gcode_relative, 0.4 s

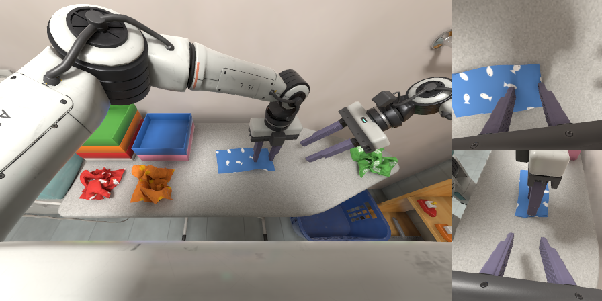R 419 -263 949, 0 64 -77, 100 0 0, 50. L 424 -131 901, 0 0 -100, 7 -100 0, 44. Base. Head 0 55. Camera 142 0 1342, 57 0 -82, 0 -100 0

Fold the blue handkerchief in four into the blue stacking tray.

T2 G91 G1 X0.1 Y1.4 Z-4.4 A0.0 B0.0 C0.5 S40.4
